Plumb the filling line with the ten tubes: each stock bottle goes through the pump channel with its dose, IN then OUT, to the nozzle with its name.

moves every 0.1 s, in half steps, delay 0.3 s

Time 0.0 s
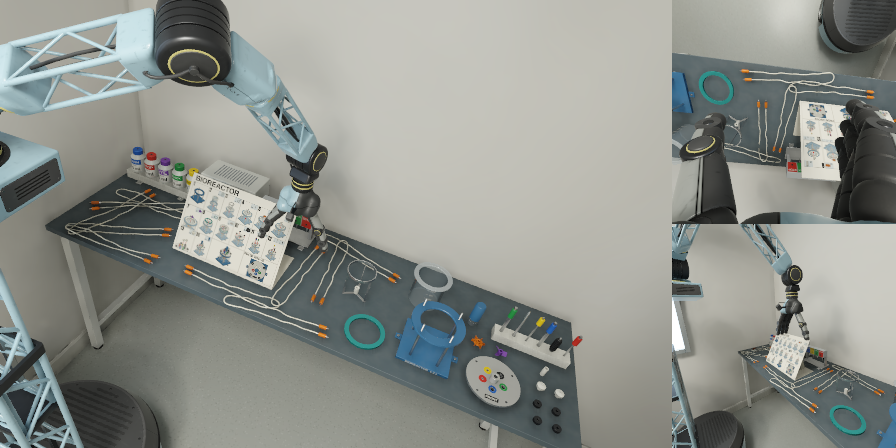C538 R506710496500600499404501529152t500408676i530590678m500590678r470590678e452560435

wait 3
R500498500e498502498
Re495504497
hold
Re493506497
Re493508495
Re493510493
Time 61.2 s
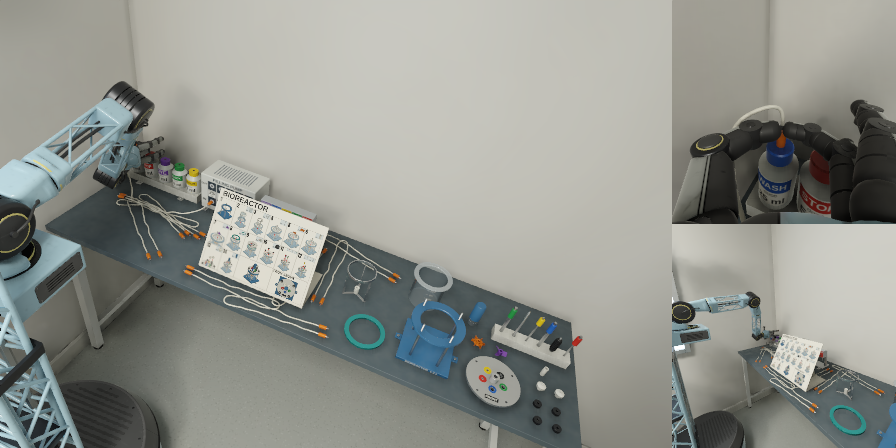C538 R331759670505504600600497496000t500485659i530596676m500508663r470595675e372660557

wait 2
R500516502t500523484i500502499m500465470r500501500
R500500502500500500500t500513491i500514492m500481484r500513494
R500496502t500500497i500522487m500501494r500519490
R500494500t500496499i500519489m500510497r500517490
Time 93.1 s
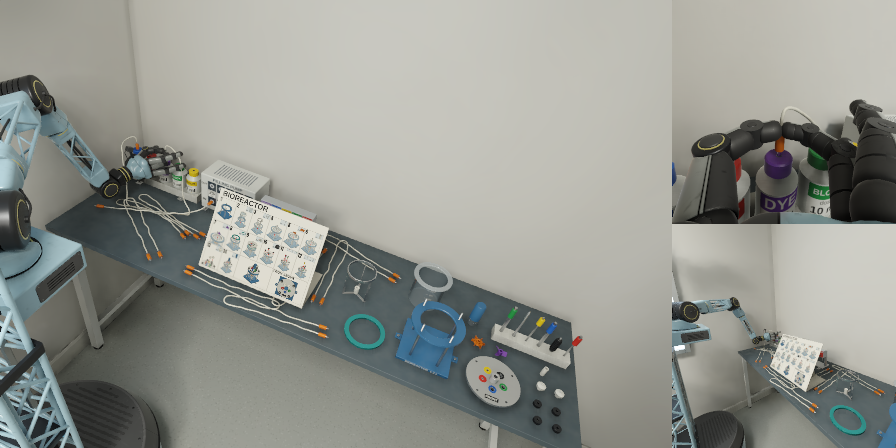C538 R364755656559481578580497440000t500486660i530594677m500505662r470594677e298666556

Rt500511493m500484489
Rm500483488
Rt500512492m500482487
R500510498t500514490i500502499m500479484r500502499
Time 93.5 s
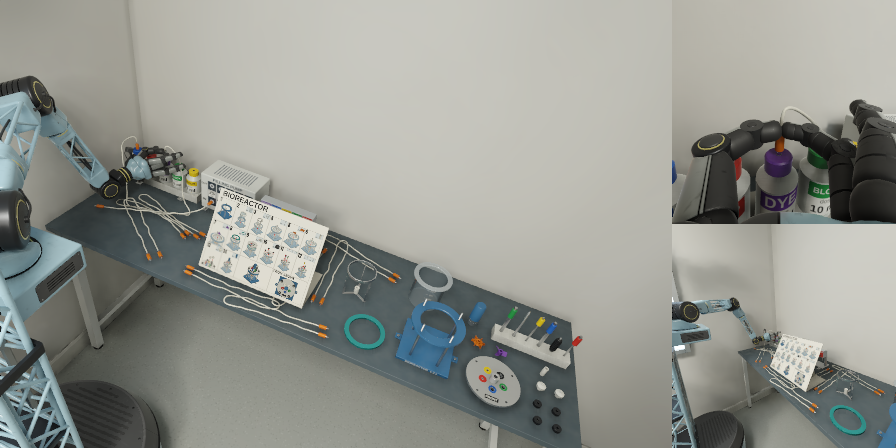C538 R364756656559481578580498440000t500486660i530594677m500505662r470594676e298666556

R502516498496500501500t500521485i500503498m500469474r500503499
R502522498494500499500t500524481i500502499m500465468r500502499
R502526498492500499500r500500501
R501532496492500499500t500524481i500499500r500498501e507510503
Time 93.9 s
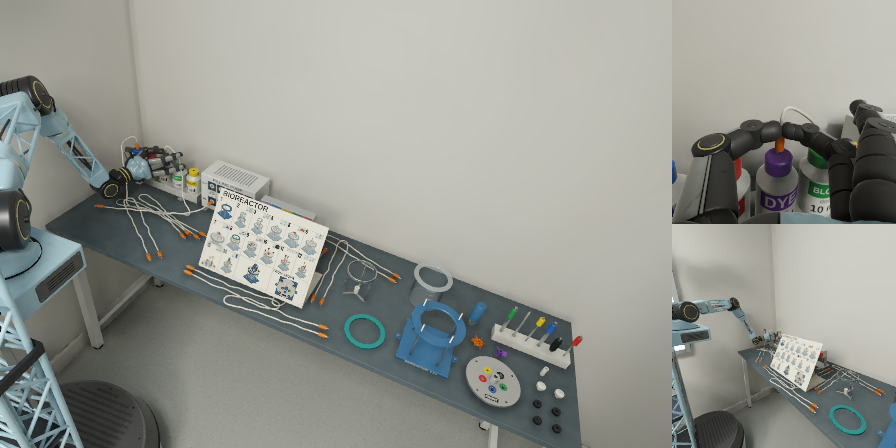C538 R364756656559481579580498440000t500486660i530595676m500505662r470595676e298666556

R501534494i500498501
R501530494
hold
hold
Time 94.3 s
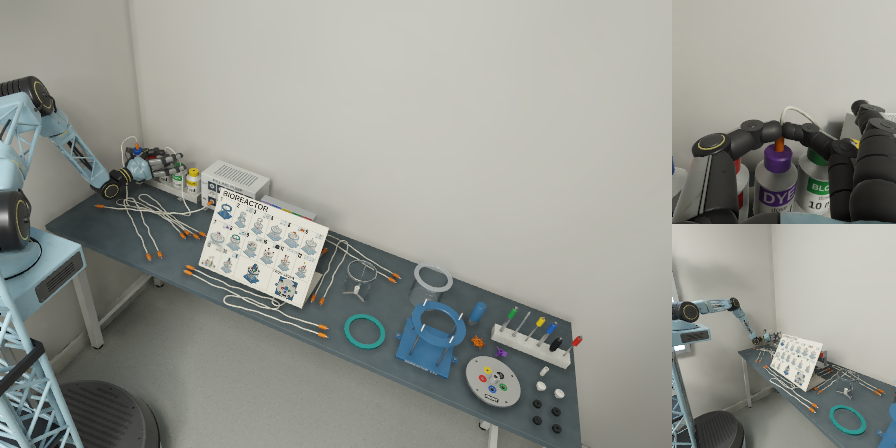C538 R364757656559483579580495440000t500486660i530596676m500505662r470596676e299667557

R502516498498500500500t500522483i500502499m500468471r500503499
R500502498500500500500t500512491i500514492m500484485r500514492
R500498498t500499496i500520488m500504495r500517491
R500496498t500494498i500521487m500512498r500520487
R500496498t500493499i500519486m500513499r500518487
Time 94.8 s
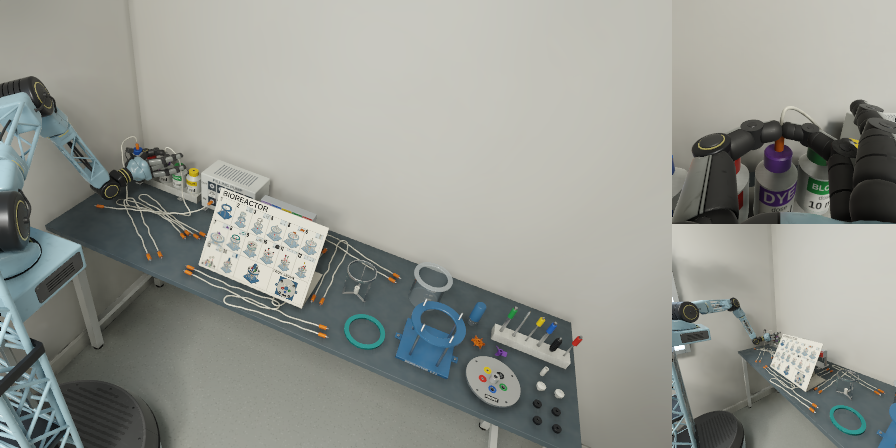C538 R364757656559482579580496440000t500486660i530595676m500505662r470595676e299667557

Rt500493500i500511491r500513489
Rt500497500i500507494m500504500r500508493
hold
Rt500501500m500499500
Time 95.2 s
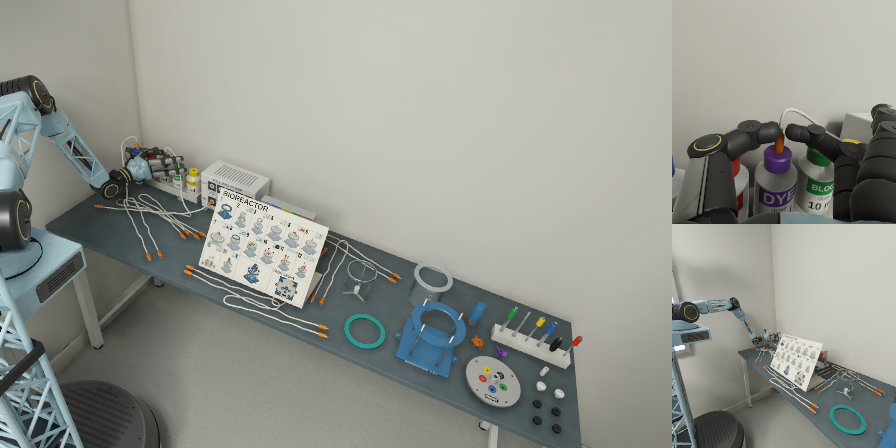C538 R364757656559483579580496440008t500482657i530618663m500514659r470616664e298666556

R499500496
R487500484498500502500
R473498470497498509500
R457492462491498522500e490430485
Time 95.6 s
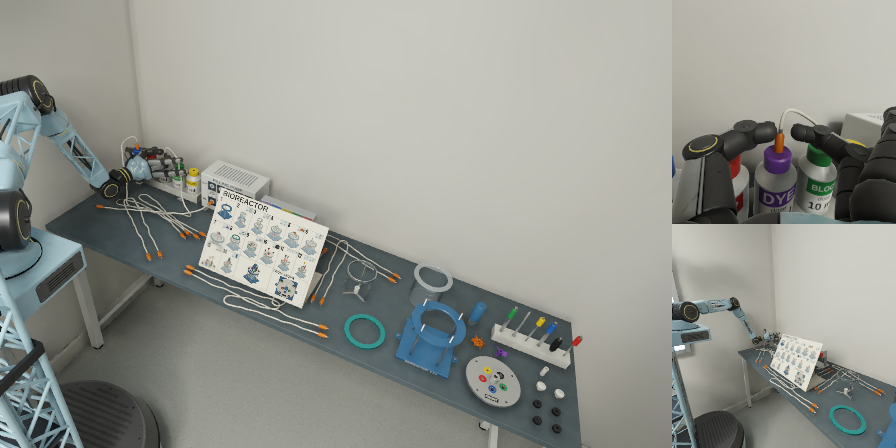C538 R364757656559482579580496440016t500479657i530625657m500518660r470624657e298666556

R451488459485500535500e496394478
R458476468481500544500e486374464
R466470477478498550500e474374452
R469466483476498553500e474372441
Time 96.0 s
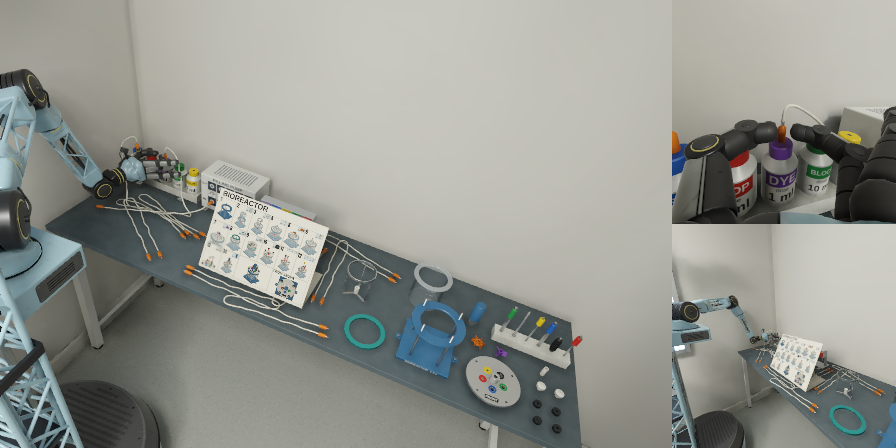C538 R358757651559489580581500441014t500480657i530625656m500518660r470624657e296658554

R473462484474502555500e486374437
R477458485474502555500e502378437
R482452491474500553500e521386442
R489450492474500551500e553392451
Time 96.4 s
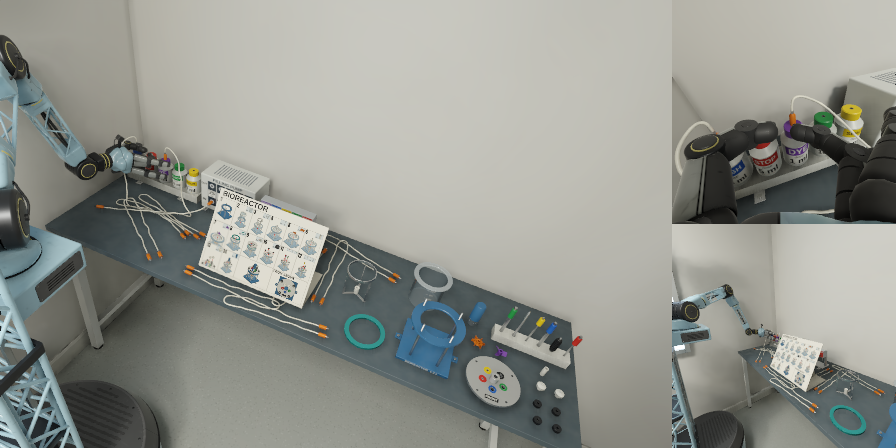C538 R350752645556521580578519441014t500480657i530625656m500518660r470624657e291633545

R493448493476500551500e588394457
R495446495476500553500e611402462
R490464485475504547500e571434466
R476500467477512532500e492476475
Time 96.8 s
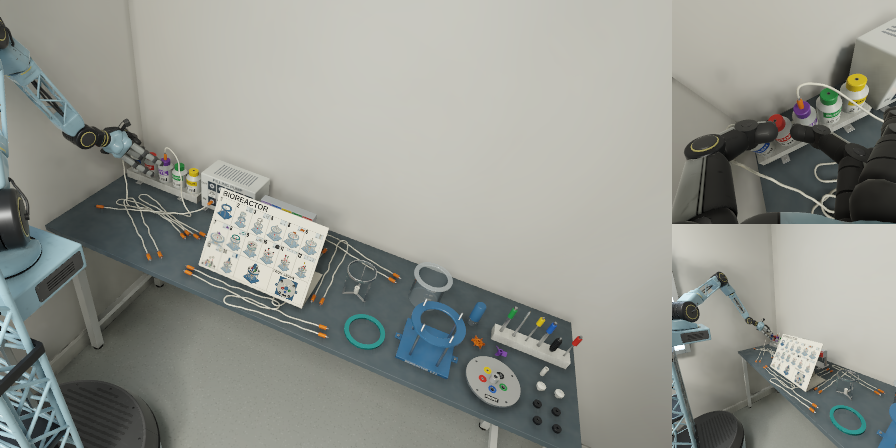C538 R345743642542554573567537435014t500480657i530625656m500518660r470624657e296609533

R462534455479516518500
R463546457485516507500
R473548460488516500500
R475554456488518500500
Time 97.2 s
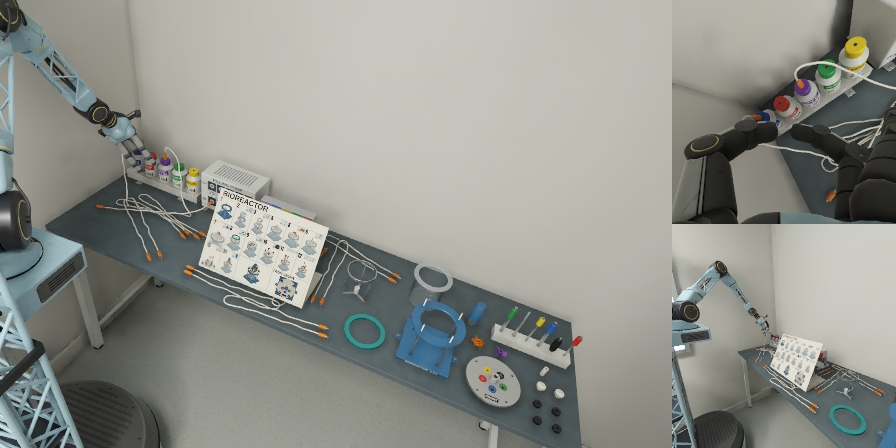C538 R343737637524576561550544425014t500480657i530625656m500518660r470624657e307595526

R465564449484520503500e374578486
R462572443479520507500e391580489
R462574441472520515500e423572500
R464578439467520520500e462558514
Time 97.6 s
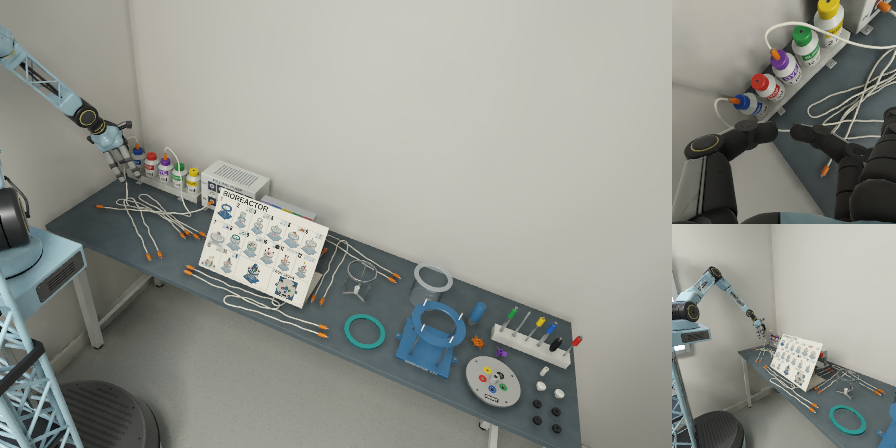C538 R335748628528582550538538416014t500480657i530625656m500518660r470624657e285604524

R491496506500500500500 B500500500
B500500500
R490500502500500500500
hold
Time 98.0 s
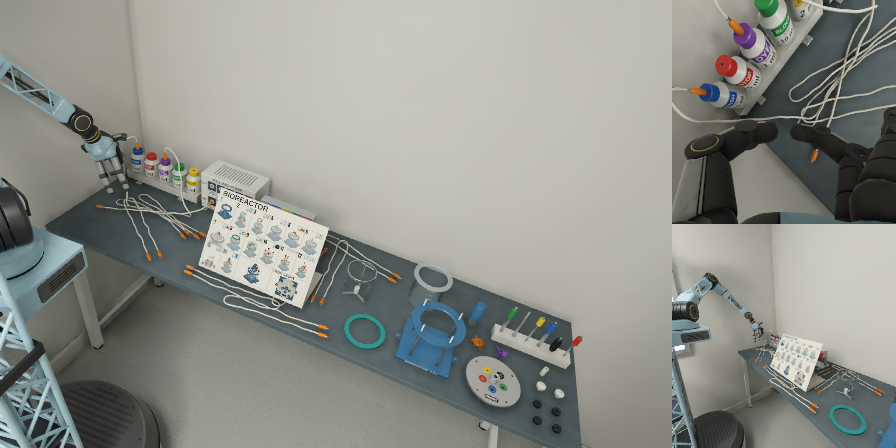C538 R333756620528587539528532409014t500480657i530625657m500518660r470624657e273614523

hold
R494502501
Re511494502
Re515490504
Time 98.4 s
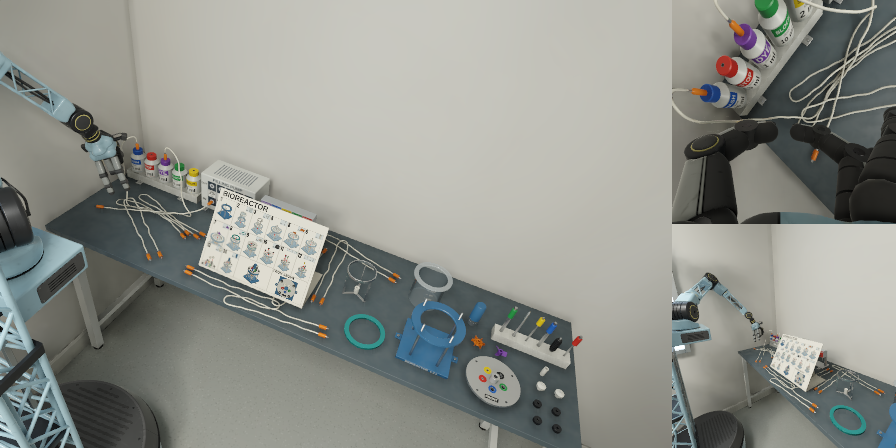C538 R332756620528588539528532409014t500480657i530625657m500518660r470624657e273613523

hold
hold
R500502502e517492505
Re517492505
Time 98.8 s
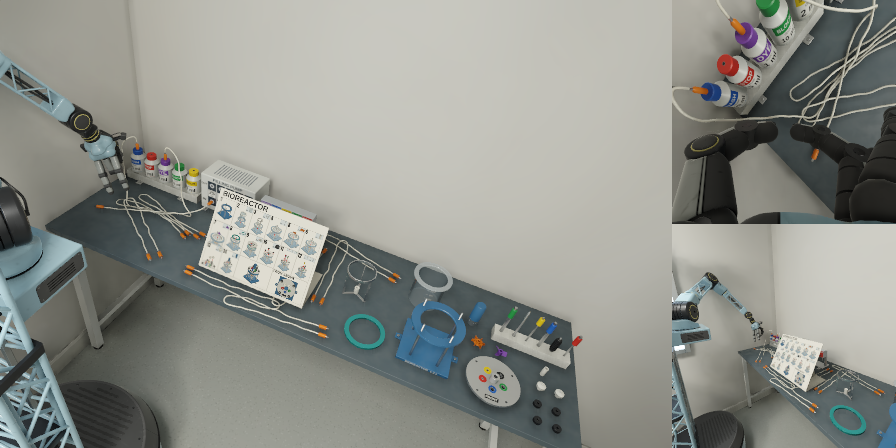C538 R332756621528588539529532410014t500480657i530625657m500518660r470624657e273613523

R502500500
R502498498
hold
R500500502500502502500
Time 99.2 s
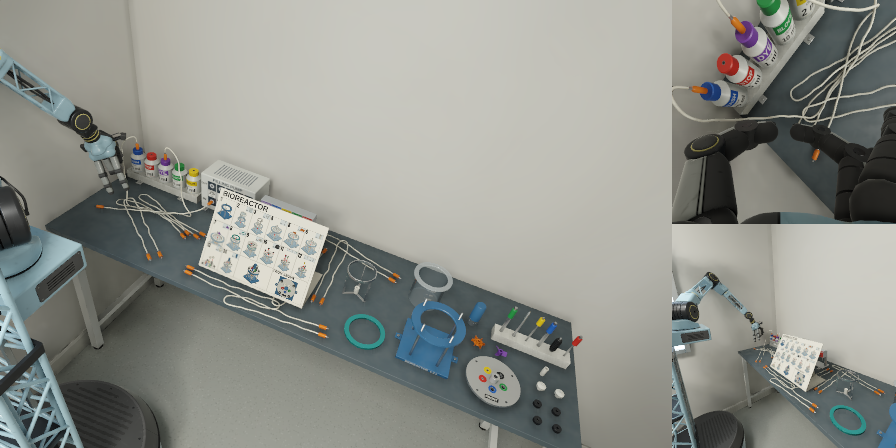C538 R332757621528588539529531409014t500480657i530625657m500518660r470624657e276612524

R502498500503504504500
R504494499505504503500
R504494501505506505500
R502494502505508507500e512490502
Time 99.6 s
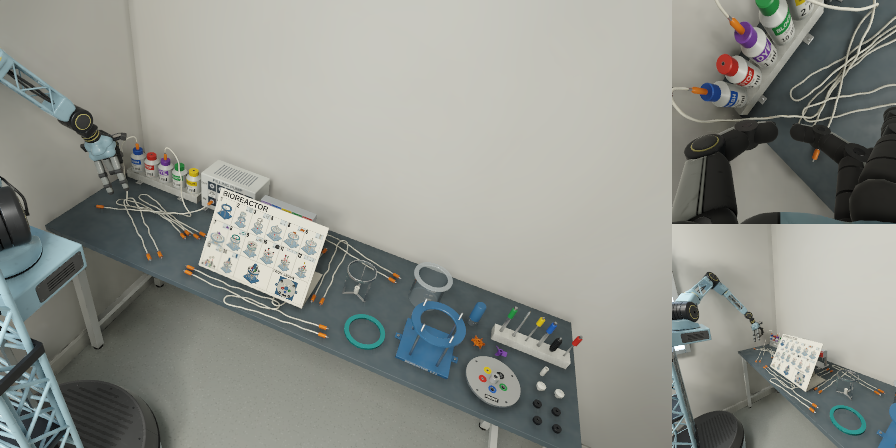C538 R332756621528588539527532409014t500480657i530625657m500518660r470624657e276612524

R504492501506510509500
R504490501508512509500
R507488503508514511500e520484499
R506488501508516511500
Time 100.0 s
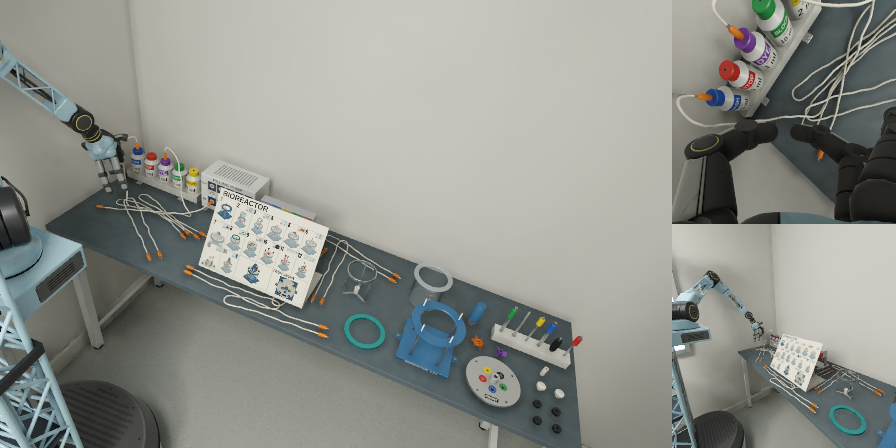C538 R332755621526587541522536409014t500480657i530625657m500518660r470624657e279609524

R510484500510518511500
R514482500510518513500
R518480497510520513500e540470498
R518478497510522513500e534474495
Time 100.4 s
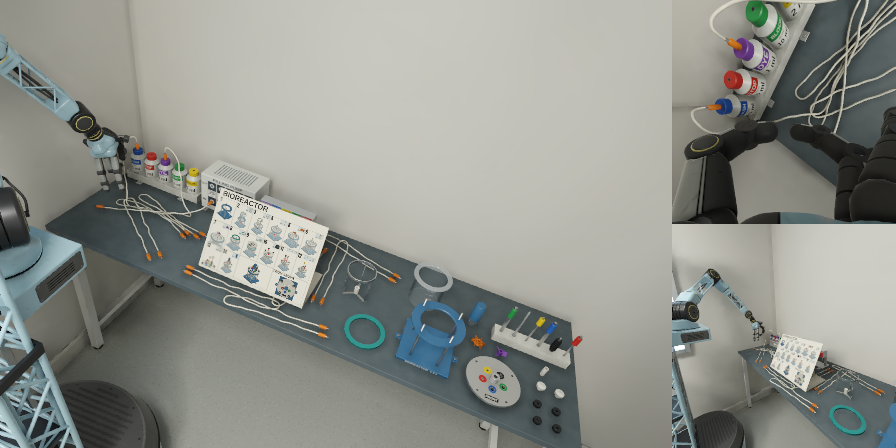C538 R333753622524587544508543410014t500480657i530625657m500518660r470624657e283606524

R515478495510524513500e536474494
R521476493510526515500e538472494
R527476490510526515500e541468493
R526474488510530515500e545468489
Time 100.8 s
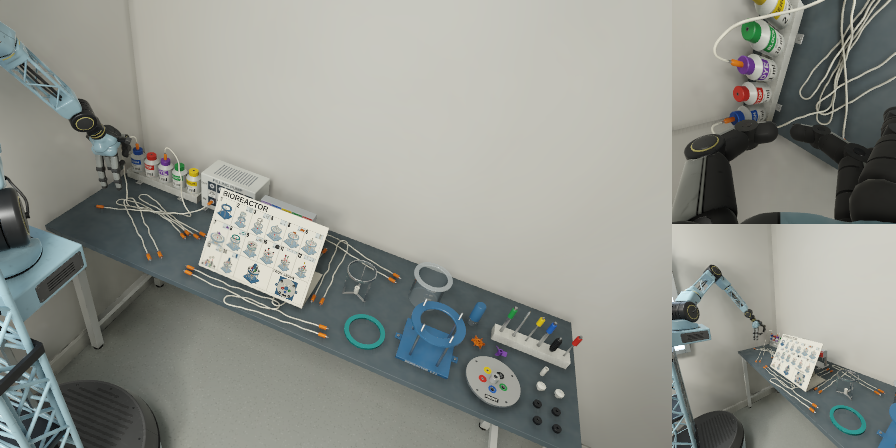C538 R337748621524585547490550414014t500480657i530625657m500518660r470624657e291600523

R528474483508530513500e542470487
R527474479506530513500e542468485
R530474475506532513500e546466482
R527474469506532513500e547466480
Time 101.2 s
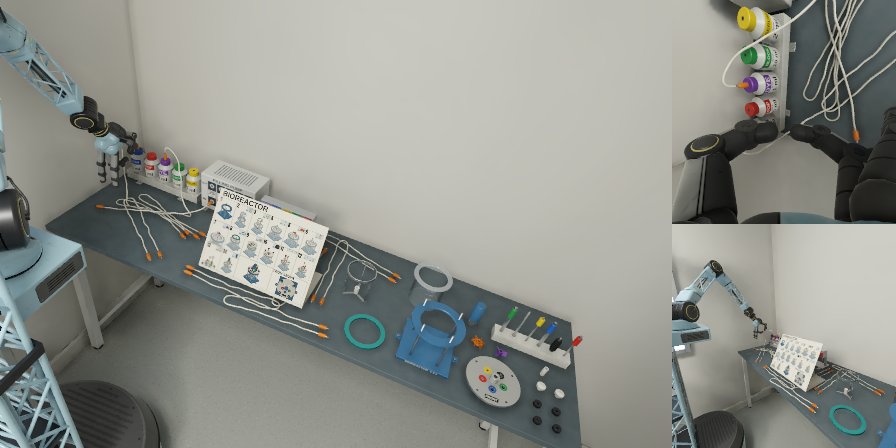C538 R342743619525584548467554423014t500480657i530625657m500518660r470624657e300593521

R529474467504534513500e549466478
R525476466502534514500
R522480460500532514500
R520478458500532514500e544470473
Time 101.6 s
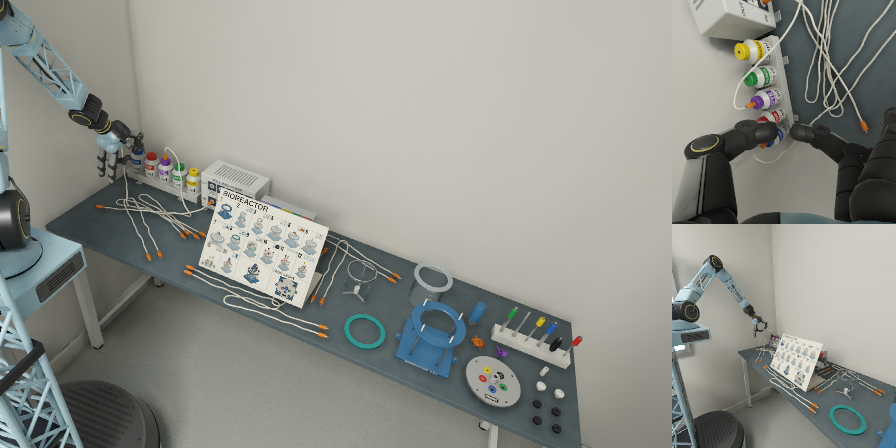C538 R348737614528584546445553435014t500480657i530625656m500518660r470624657e308587518

R515478457498530514500e538470472
R511480454498530514500e540472471
R509480454496530515500e540472469
R506482450494528515500e539474467
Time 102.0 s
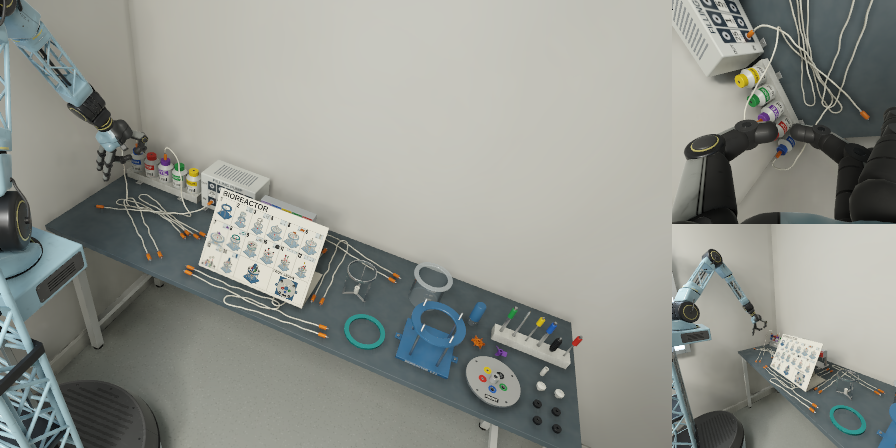C538 R352733606529586541428548450014t500480657i530625657m500518660r470624657e318580512

R500482451495526517500e537476468
R497482454495526517500
R493482455494526515500
R489482455494524515500e525480468
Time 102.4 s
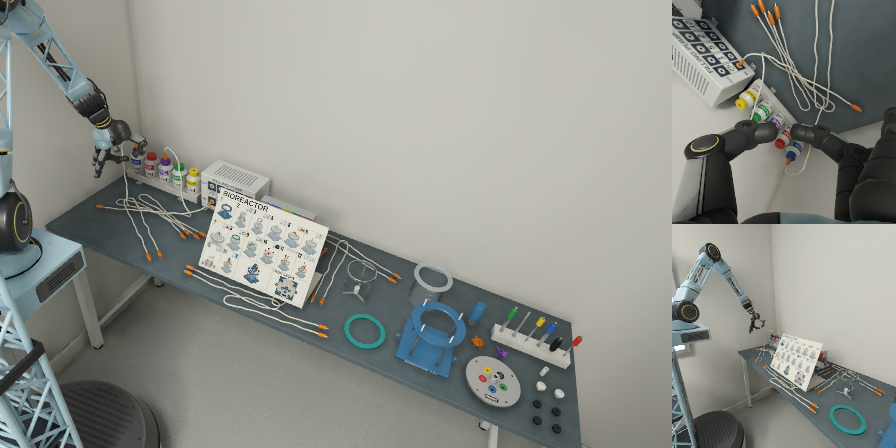C538 R354729596528590534414539466014t500480657i530625657m500518660r470624657e325574505

R487484456494520515500e523482468
R485484458492518515500e523482470
R486484462492518515500e521484470
R482484464494518515500e518486471
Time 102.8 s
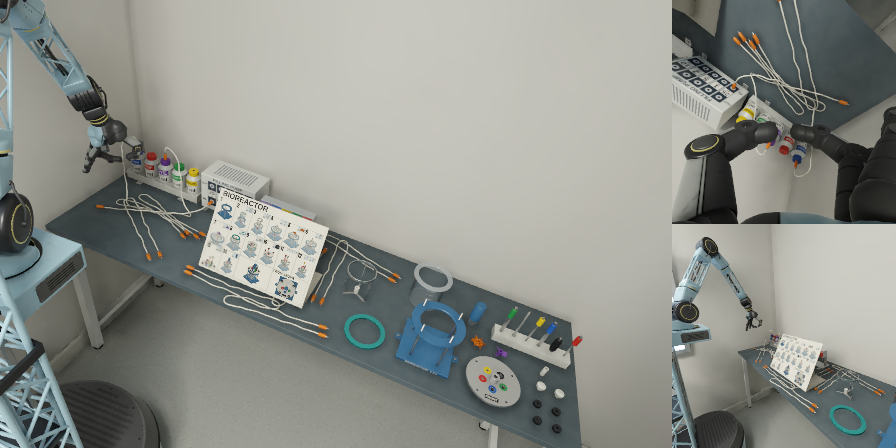C538 R352725586522594526405527483014t500480657i530625657m500518660r470624657e331569498

R481486469496516515500e516488473
R481486471494514515500e514488475
R484486474494512513500
R482488477496510511500
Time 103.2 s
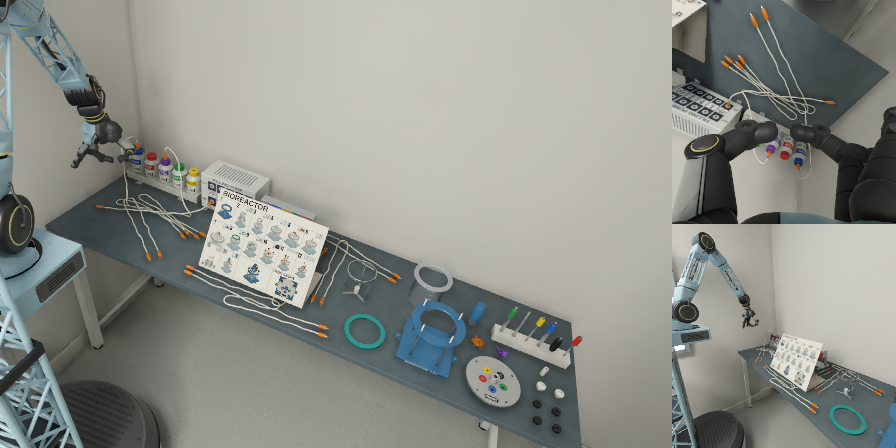C538 R348722576514597519401515496014t500480657i530625657m500518660r470624657e335565491

R484488478498508511500
R485490482497508509500
R488492486497506509500
R490494489497504507500
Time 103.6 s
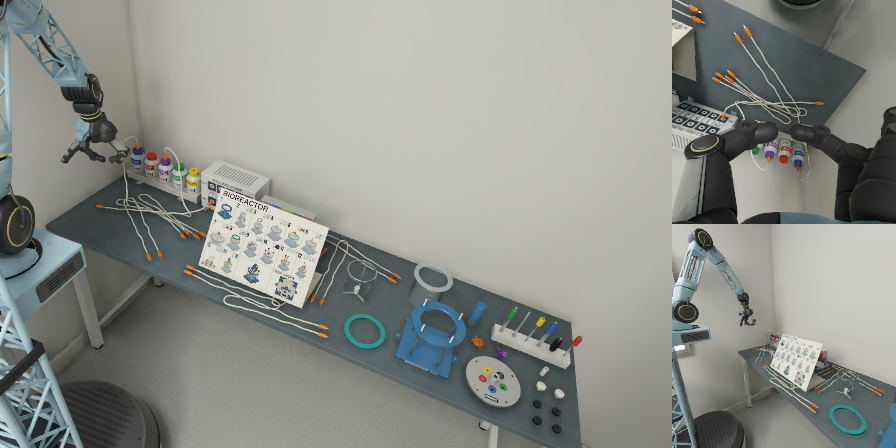C538 R344719571507598516400506505014t500480657i530625657m500518660r470624657e337563486

R494494491499504504500
R495496495
hold
hold
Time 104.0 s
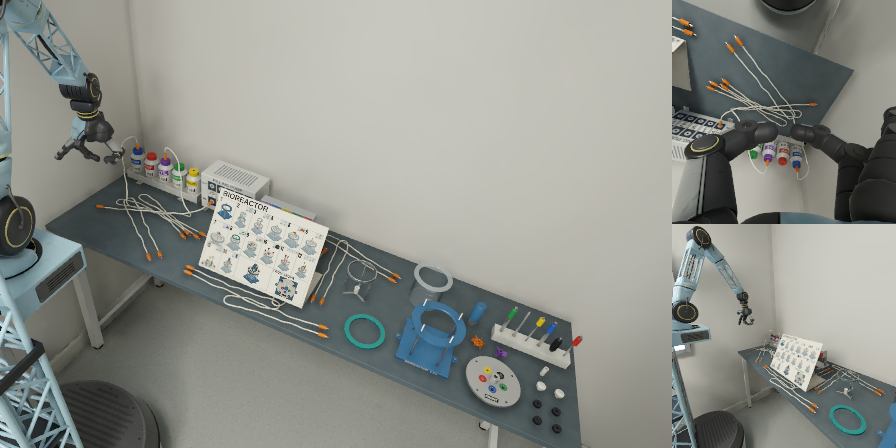C538 R341717568502599514400501509014t500480657i530625657m500518660r470624657e339562483

hold
hold
hold
hold
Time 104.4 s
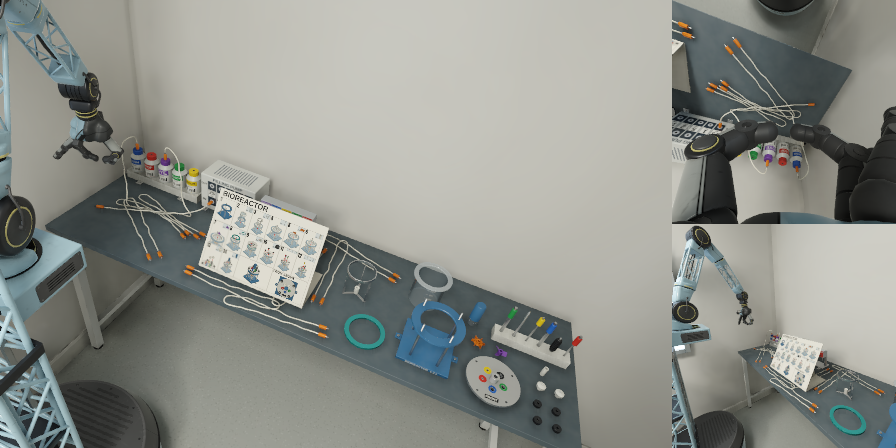C538 R341717567502599514400501510014t500480657i530625657m500518660r470624657e339562482

hold
R498500500
hold
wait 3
B500500495
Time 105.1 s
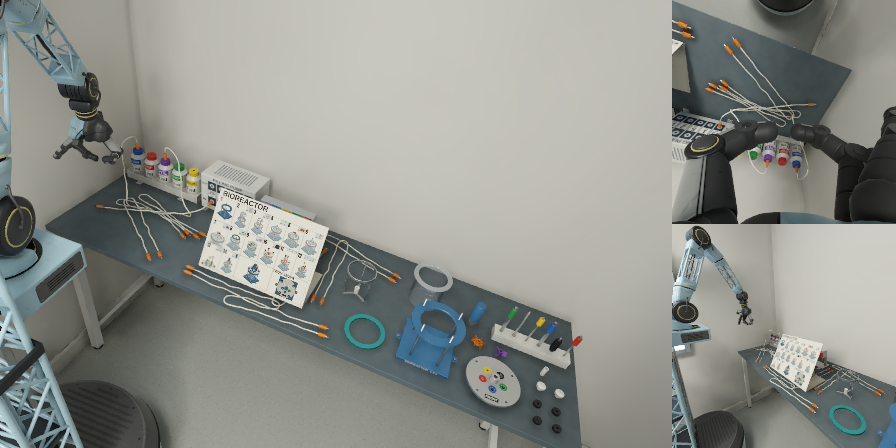C538 R341717568502599514400501510014t500480657i530625657m500518660r470624657e339562482

B500500488
B500500480
B500500474
R502500500 B500500467
B500500461
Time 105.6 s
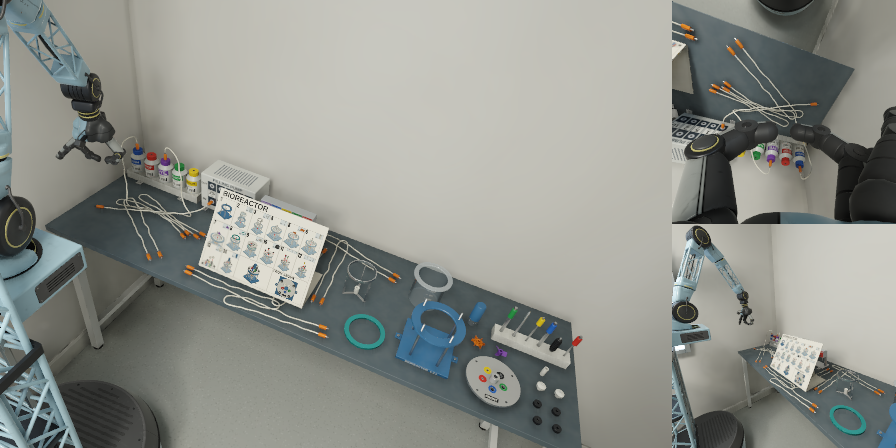C538 R344717567502599514401501512014t500480657i530625657m500518660r470624657e340562482

B500500455
R502500500500500502500 B500500449
B500500444
B500500439
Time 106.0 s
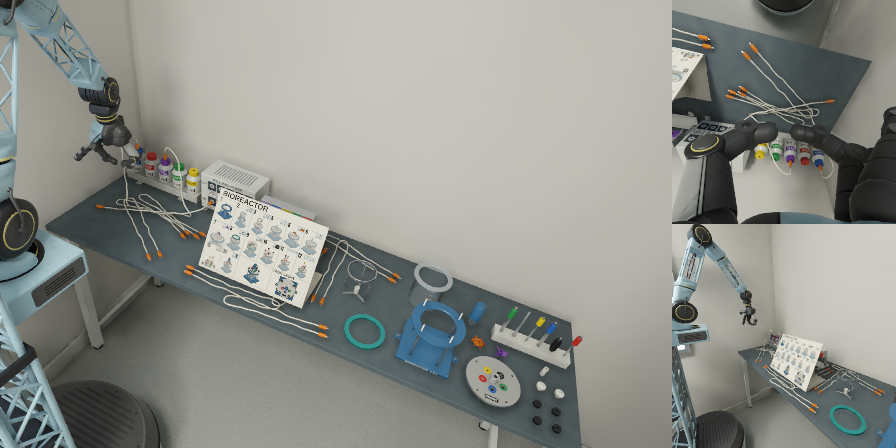C538 R359717565504599514402501522014t500480657i530625657m500518660r470624657e345562481

B500500435
B500500431
R502500498 B500500427
B500500424
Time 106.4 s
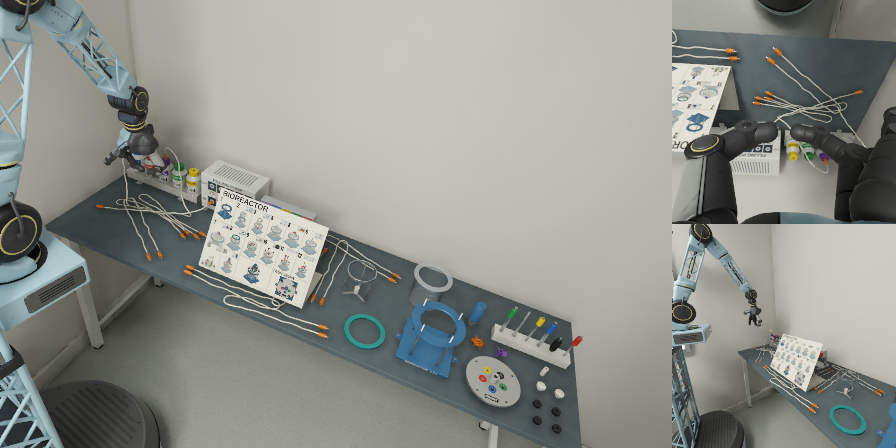C538 R383717559505599513408500538014t500480657i530625657m500518660r470624657e355562478

B500500422
B500500421
B500500419
B500500419
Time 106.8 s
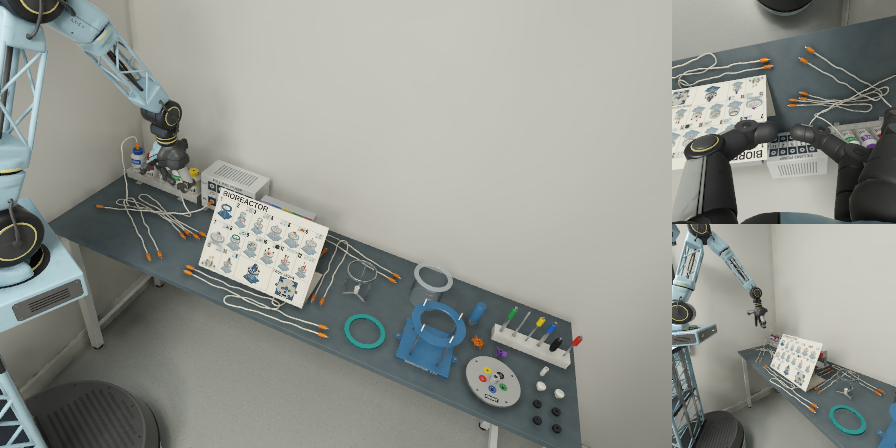C538 R411717545508599512418500557014t500480657i530625657m500518660r470624657e366562472

B500500419
B500500420
B500500421
B500500422
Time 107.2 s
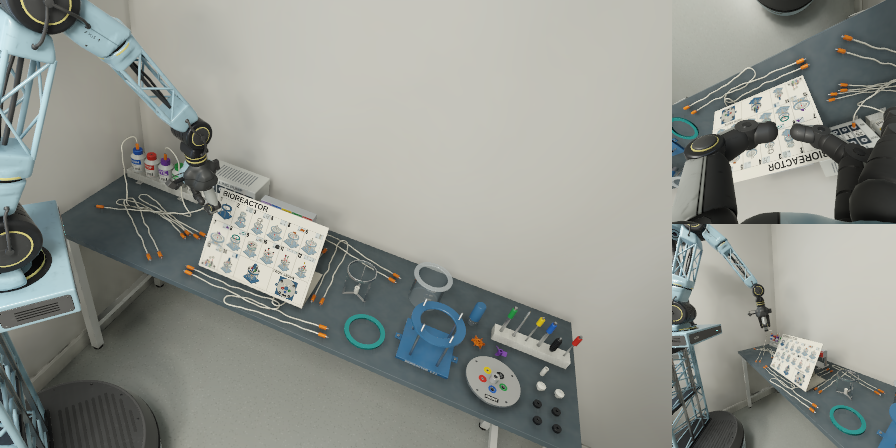C538 R438717523510599510434500575014t500480657i530625657m500518660r470624657e377562463

B500500425
B500500428
B500500432
B500500436
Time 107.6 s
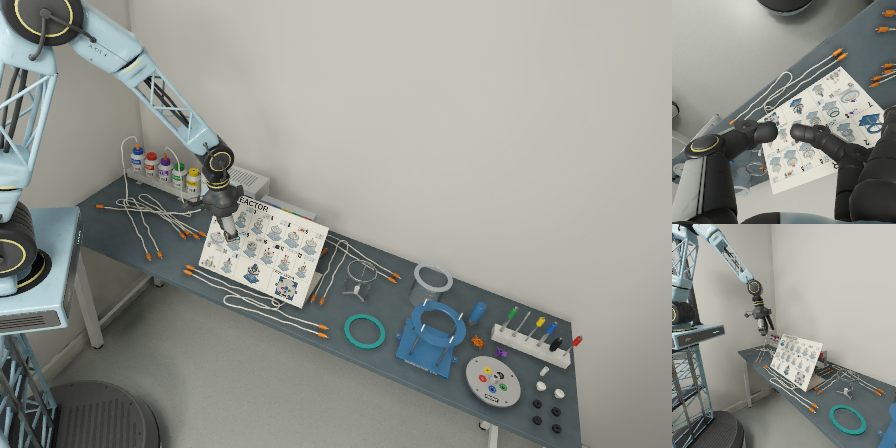C538 R456717499512599507451500587014t500480657i530625657m500518660r470624657e385562452

B500500441
B500500445
R500500502 B500500450
B500500456
